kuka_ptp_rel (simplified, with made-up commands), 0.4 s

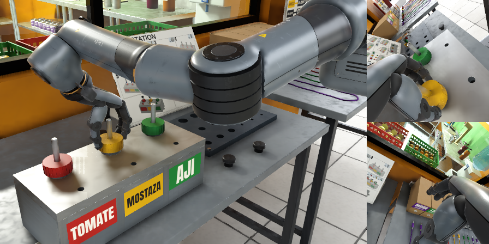R joints 12 79 31 132 74 -113 57, 433 -395 466, -1 0 -100, 90 -43 -1, 96, tips 17 -13 122, 29 106 123, 6 107 125, -18 107 121. L joints 17 76 -16 92 115 -86 -82, 480 402 155, 0 -1 -100, 4 100 -1, 48, tips 16 -14 124, 26 -78 124, 6 -78 124, -14 -43 57. Torso joints 692. Base. Camera -67 907 543, 51 -74 -43, -82 -58 3

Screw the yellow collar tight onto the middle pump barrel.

R: PTP_REL {A1 0.36, A2 0.30, A3 -0.03, A4 -0.17, A5 0.34, A6 -0.13, A7 0.09}
L: PTP_REL {A1 14.53, A2 -4.61, A3 -12.46, A4 -7.43, A5 -2.70, A6 -17.28, A7 -23.30}
L: GRIP(33.2)
SET_torso({t1 -2.0})
